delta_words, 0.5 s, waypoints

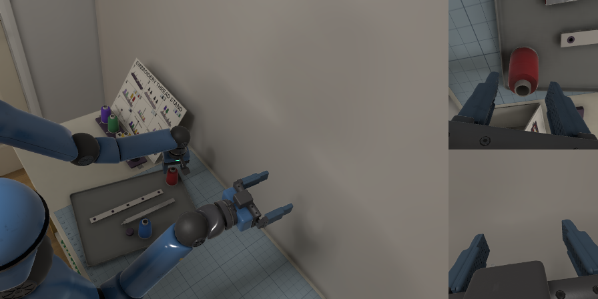R 238 679 506, 87 -9 48, 48 0 -87, 94. L -18 1102 887, -5 99 16, -96 0 -28, 59. Base. Camera 1198, 12 73 67, 99 -17 0

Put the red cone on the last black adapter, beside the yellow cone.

R right 0 L left 2 down 32 away 4 tipaway 0 B500500500
